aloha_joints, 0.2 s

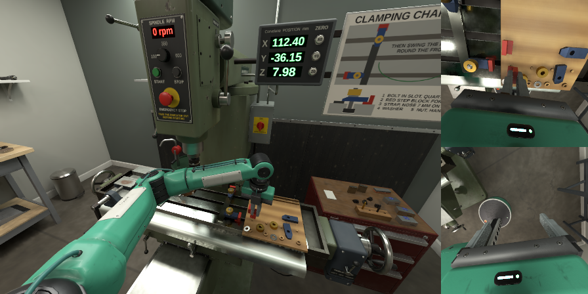R joints 162 71 -124 110 -57 115 -140, 393 -425 379, 0 0 -100, 0 -100 0, 110. L joints 74 37 -69 98 78 -102 -114, 605 183 63, 1 1 -100, 16 -99 0, 9. Torso joints 675. Base. Head 32 24. Camera 134 47 551, 77 49 -41, 53 -85 0
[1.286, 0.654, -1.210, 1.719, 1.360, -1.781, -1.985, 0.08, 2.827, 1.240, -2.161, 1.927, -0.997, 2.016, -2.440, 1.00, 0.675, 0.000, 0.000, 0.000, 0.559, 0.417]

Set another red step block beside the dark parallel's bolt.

[1.286, 0.779, -1.221, 1.852, 1.404, -1.766, -1.852, 0.00, 2.828, 1.240, -2.161, 1.928, -0.996, 2.016, -2.439, 1.00, 0.675, 0.000, 0.000, 0.000, 0.559, 0.417]
